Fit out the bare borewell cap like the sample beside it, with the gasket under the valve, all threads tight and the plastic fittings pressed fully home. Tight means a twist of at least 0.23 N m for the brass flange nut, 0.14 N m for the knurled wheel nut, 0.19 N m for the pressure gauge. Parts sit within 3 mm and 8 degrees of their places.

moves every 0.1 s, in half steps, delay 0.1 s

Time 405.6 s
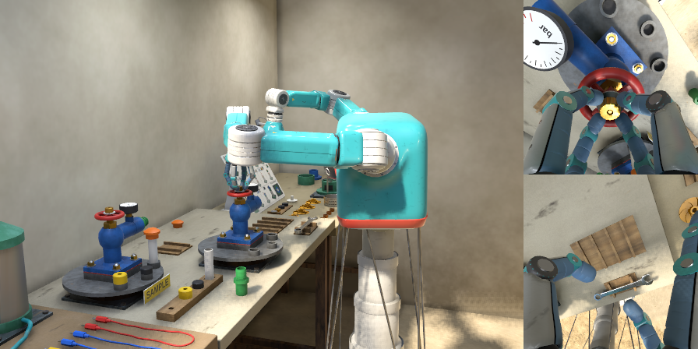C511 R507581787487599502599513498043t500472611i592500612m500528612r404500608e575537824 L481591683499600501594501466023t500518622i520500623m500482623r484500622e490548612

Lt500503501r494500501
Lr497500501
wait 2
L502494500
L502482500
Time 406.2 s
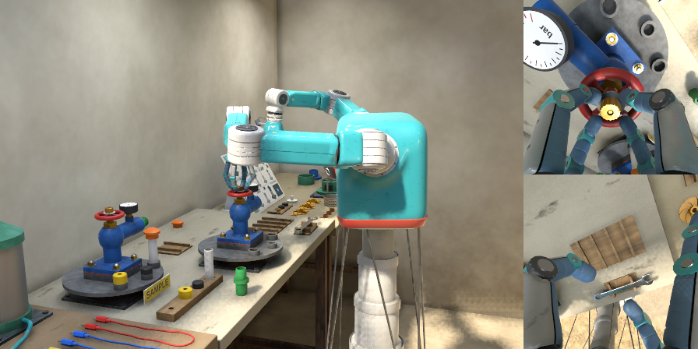C511 R507581787487599502599513498043t500472611i592500612m500528612r404500608e575537824 L481591683499600500594501466031t500522623i522500623m500477623r477500623e490548612

L502468500
L502462500
L502466500e502476501
L502478500e502482500
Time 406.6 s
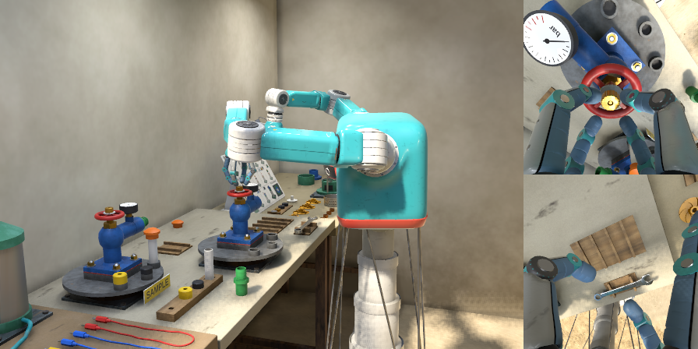C511 R507581787487599502599513498043t500472611i592500612m500528612r404500608e575537824 L481586683499600501594501466031t500522623i522500623m500477623r477500623e490545612

Le501490498
hold
hold
L501496471500496500500
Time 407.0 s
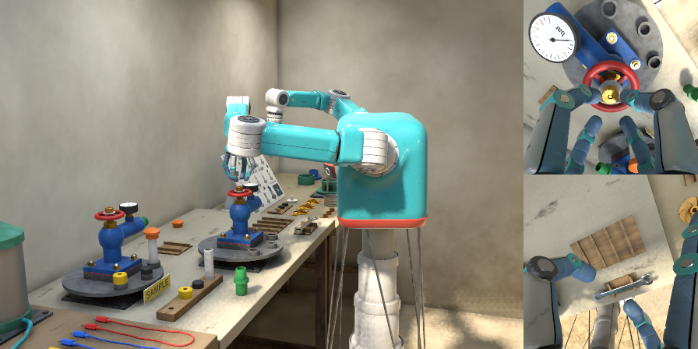C511 R507581787487599502599513498043t500472611i592500612m500528612r404500608e575537825 L481583683499600501594501466031t500522623i522500623m500477623r477500623e490542612

L501496438500490502500
L498496403501482504500
L499496381501478506500
L498494370501478506500
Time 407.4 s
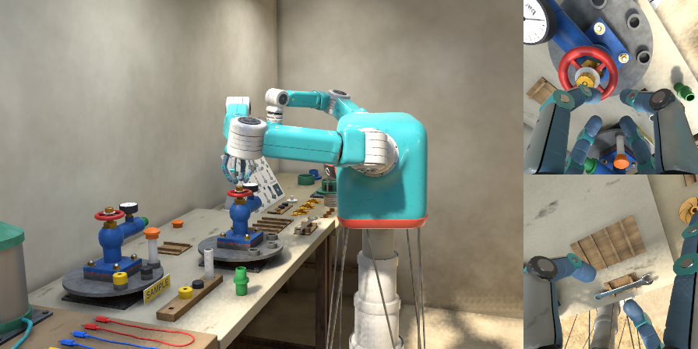C511 R507581787487599502599513498043t500472611i592500612m500528612r404500608e575537824 L481583671497600501596503473031t500522623i522500623m500477623r477500623e491542600

L500494368501478504500
L500494368501476504500
L500496370501476506500
L498494370501476506500
